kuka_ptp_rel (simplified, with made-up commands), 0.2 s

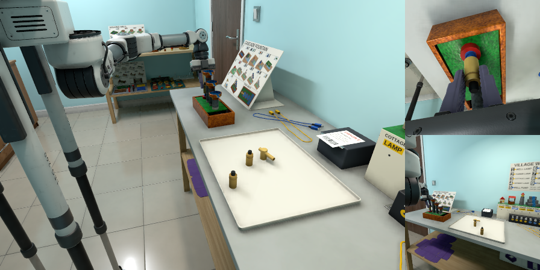R joints -73 94 93 62 66 94 -75, 716 364 914, -3 -34 -94, 100 -7 0, 20. Torso joints 626. Base. Camera 315 -689 1262, 29 83 -48, 93 -35 -4

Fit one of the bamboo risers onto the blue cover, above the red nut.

PTP_REL {A1 -0.02, A2 -0.43, A3 0.27, A4 0.10, A5 0.26, A6 -0.45, A7 0.09}
GRIP(0.0)
